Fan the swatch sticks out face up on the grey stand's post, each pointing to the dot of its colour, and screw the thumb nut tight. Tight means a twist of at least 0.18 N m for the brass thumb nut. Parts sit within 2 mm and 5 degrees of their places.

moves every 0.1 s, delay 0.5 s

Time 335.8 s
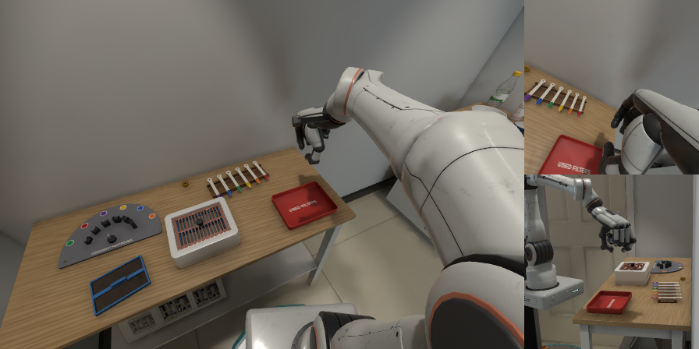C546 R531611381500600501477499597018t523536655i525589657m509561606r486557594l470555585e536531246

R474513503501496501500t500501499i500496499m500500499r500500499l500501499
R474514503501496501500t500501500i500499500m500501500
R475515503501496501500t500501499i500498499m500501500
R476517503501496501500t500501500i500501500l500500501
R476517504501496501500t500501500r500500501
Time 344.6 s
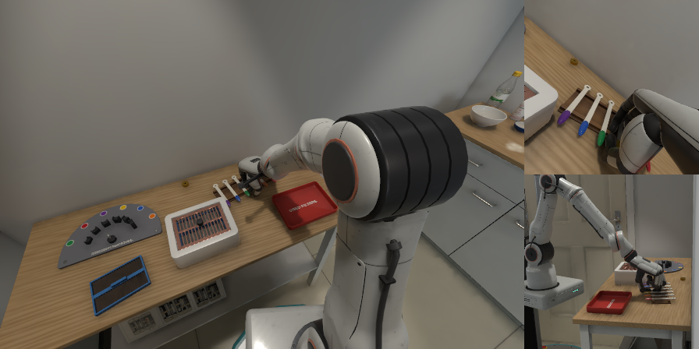C546 R487666391497600504449495586000t524551655i526578657m509564589r486561579l469560572e530535287

Rm500498510r500496507l501497508
Rt500501500m500500504r500498508l500499505
R500498499m500500503r500499506l500501504
R500497499m500500503r500501505l501500502
R501495499r500500503l501500502
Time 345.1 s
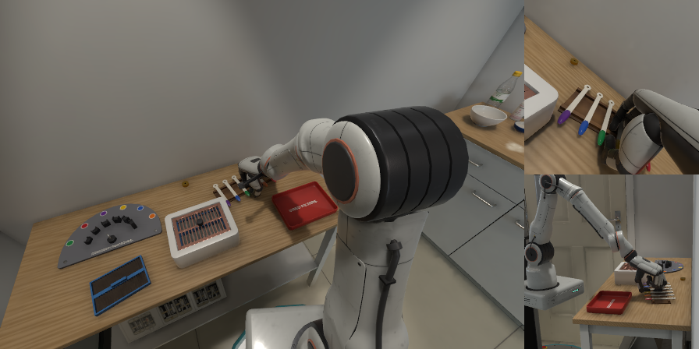C546 R487666391497600504449495586003t525548654i526583657m509563592r486560581l469558574e530535286

R501493500m500500503r500500503l500499502
R501491500m500500503l500499502
R501488499m500501503
R501485499l501499501
R500484500500494500500
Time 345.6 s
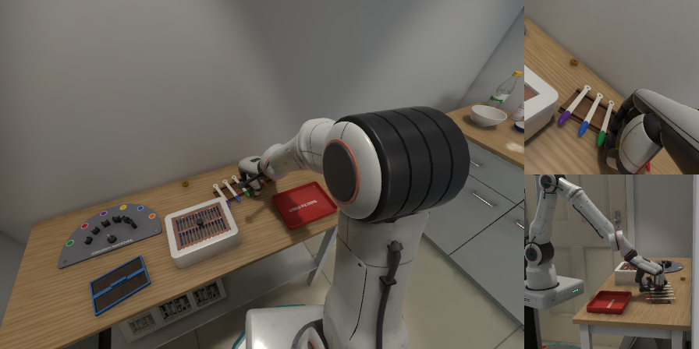C546 R487666390497600504449495586002t524549654i525584657m509561602r486557592l469557582e530535286

R499484502500484500500
R498487503500476500500
R498491503500473500500
R498494504500472501500
R498495505499471501500
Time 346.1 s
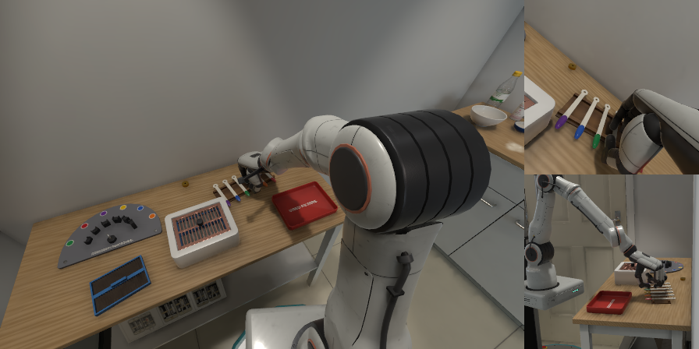C546 R487660391497600504448495585002t524550654i525584657m509562605r486557594l469556584e531534283

R498497505499472501500
R498498505499472501500
R497498505499472501500
R496499506499471500500
R496500505499472500500
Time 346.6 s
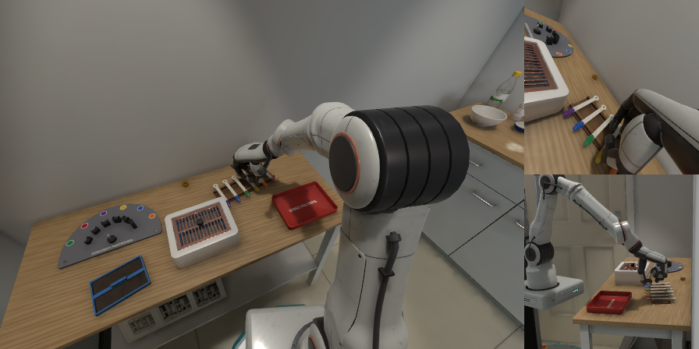C546 R486654392496600503415495552002t524550654i525584657m509562605r486557594l470555584e532536289

R496500505499472501500
R496500506499472501500
R495501506499471500500
R495503506499476500500
R494507507499484500500
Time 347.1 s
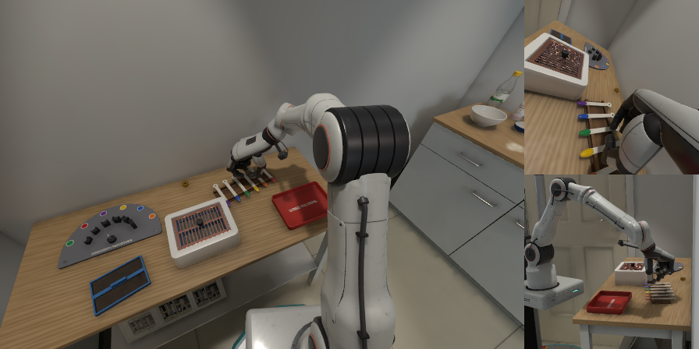C546 R484653395495600501400495501002t524550654i525584657m509562605r486557594l470555584e532544305

R495507505499491500500
R498503502500496500500
R500500500500499500500
hold
hold
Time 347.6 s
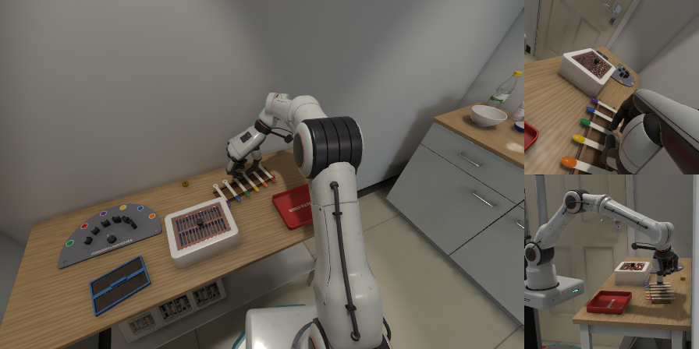C546 R481654399495600498412495454002t524550654i525584657m509562605r486557594l470555584e528558321

R500499499
R499501499
R497503499
R497504500
R497503500
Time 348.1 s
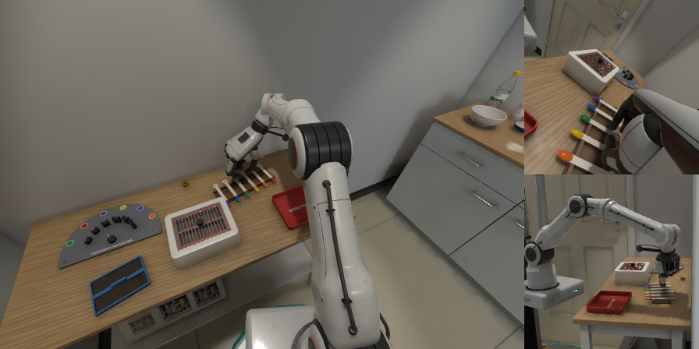C546 R480656400495600497414495449002t524550654i525584657m509562605r486557594l470555584e526563325

R497503500
R497503499
R497503499
R496503499
R497503499
R497504499
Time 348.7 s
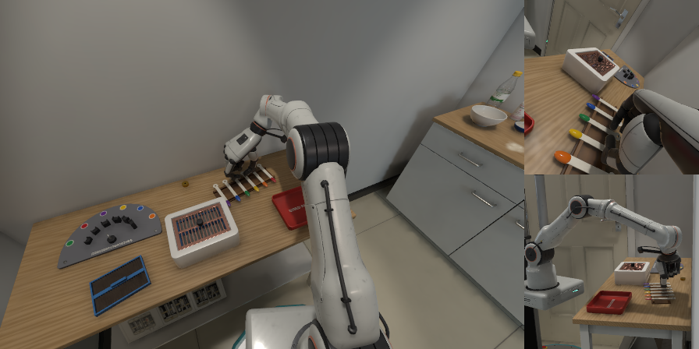C546 R478658400496600497414495449002t524550654i525584657m509562605r486557594l470555584e525564326

R497504500
R497503500
R497502499
R497503499
R497503500
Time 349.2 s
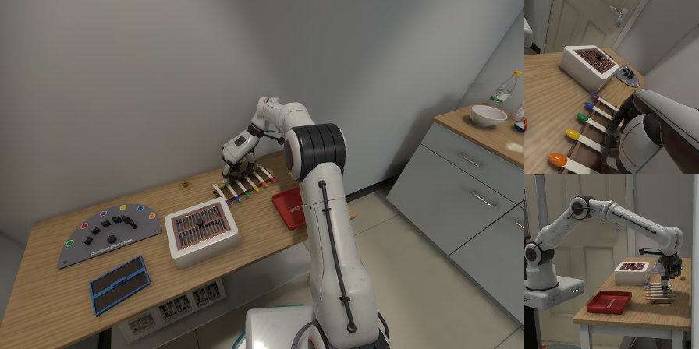C546 R476660400496600497414495449002t524550654i525584657m509562605r486557594l470555584e524565327

R498503500
R498503499
R497503499
R497503500
R502499499
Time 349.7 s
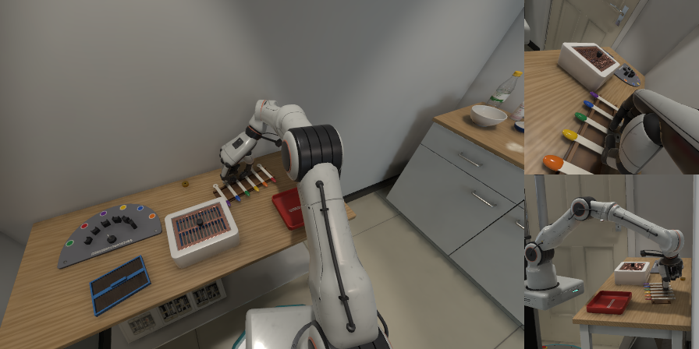C546 R474663400496600497414495449002t524550654i525584657m509562605r486557594l470555584e523566327

hold
Rt500499501i500501500
hold
hold
hold
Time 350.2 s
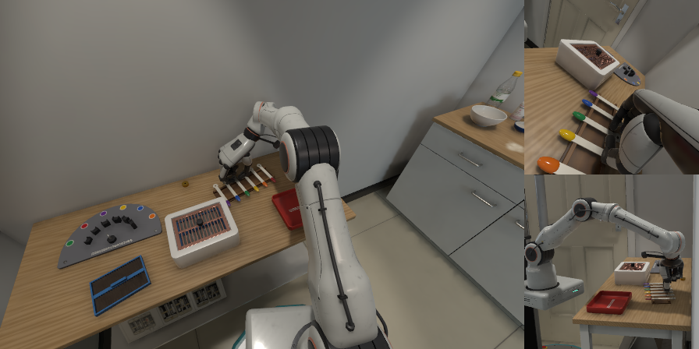C546 R472664400495600497414495449001t525550654i526583656m509562605r486557594l470555584e522567328

Rt500504500i500495500
Rt500505500
Ri501495500
Rt500503500i501495500
Rt500501499i500497498m499500499r500500499
Rt501505497i501494496m500500496r500500496l501501497
Rt501508495i501492494m500499495l501501496
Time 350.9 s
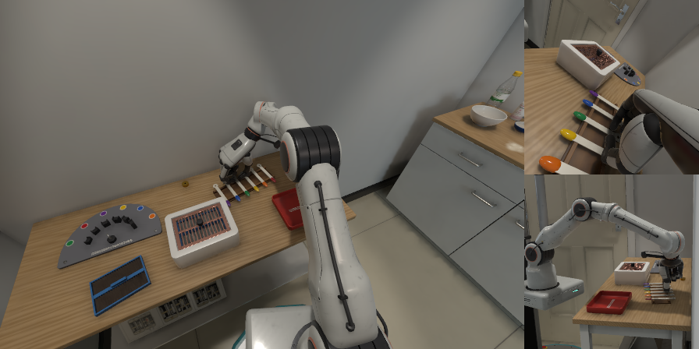C546 R473664400495600497414495449000t525552655i526582657m509562605r486557594l470555584e523567328

Rm500500495r500500496l501501496
R501500499t501509496i502491496m500500495r500500496l501501497
Rm500500496r500500496l501501497
Rm500500496r500501496l500501497
Ri501491495m500500496r500501496l500500497
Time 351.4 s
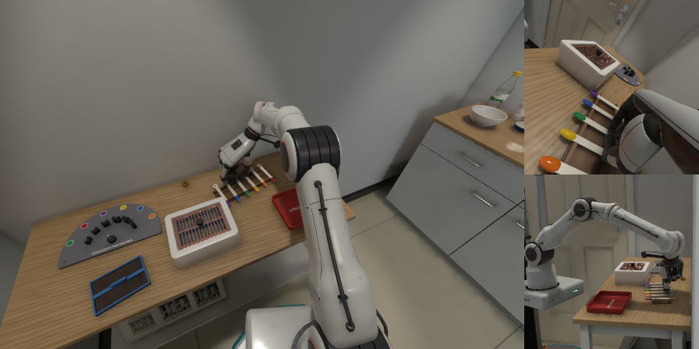C546 R473664400495600497414495449000t525552655i526580657m509562603r486557591l470556582e523567328

R500501499m500500496r499501496l500501497
Rm500500496r499501496l500501497
hold
Rm500502498r500502498l500501498
hold
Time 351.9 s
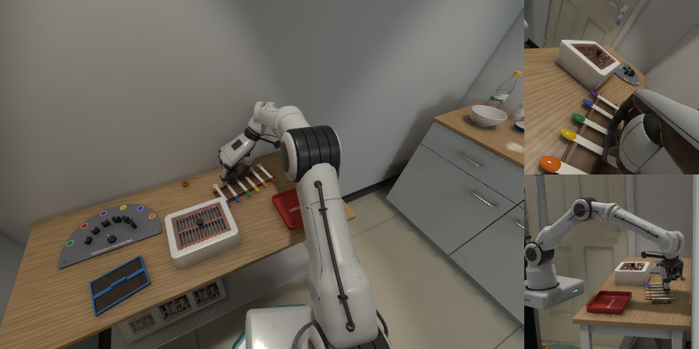C546 R473664400495600497414495449000t524552655i526580657m509562595r486558585l470558577e523567328

R501496499
R501490499m500501499r499502499
R500480499500501500500
R499470497500504500500
R494462493500509500500
R485460486500517500500
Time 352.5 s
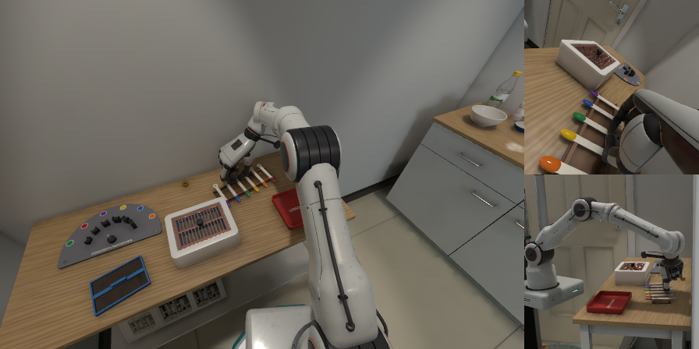C546 R473664400495600497414495449000t524552655i526580657m509563590r486560580l469559572e522567328

R475463480500522500500
R465471473500525500500
R460481470501525501500
R457488467501525501500
R457494467501525501500
